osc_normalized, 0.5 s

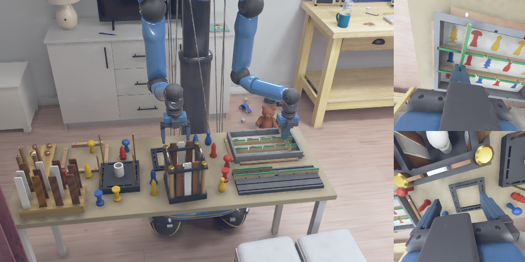R 417 -157 162, 10 2 -99, 0 -100 -2, 94. L 326 373 61, 0 0 -100, 0 -100 0, 4. Base. Camera 1803 -274 1226, -80 12 -59, 14 99 1

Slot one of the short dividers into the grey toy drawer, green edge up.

[0.000, 0.000, 0.000, 0.000, 0.000, 0.000, -1.00, -0.004, 0.000, -0.156, 0.000, 0.000, 0.000, 1.00, 0.000, 0.000, 0.000]
